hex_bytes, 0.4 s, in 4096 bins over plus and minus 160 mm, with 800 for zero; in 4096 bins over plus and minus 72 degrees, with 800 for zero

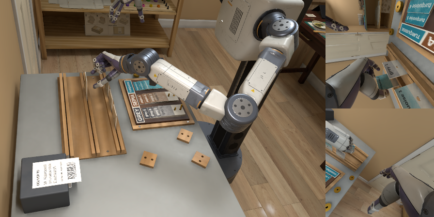R -47 539 1086, 0 100 0, -95 0 -30, 96, tips 15 -12 123, 21 106 124, 4 106 125, -13 107 122, -28 104 102. L -129 649 829, -73 65 -21, 28 0 -96, 42, tips 15 -8 124, 15 -86 126, 6 -44 74, -10 -40 66, -21 -39 60. Camera 731, 11 67 74, 99 -17 0

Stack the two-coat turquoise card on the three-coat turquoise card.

8008008008008008000008008008008008008008008008008008008008008008008017FC89D8008008008FC800800800800800800800800800800800800800800800
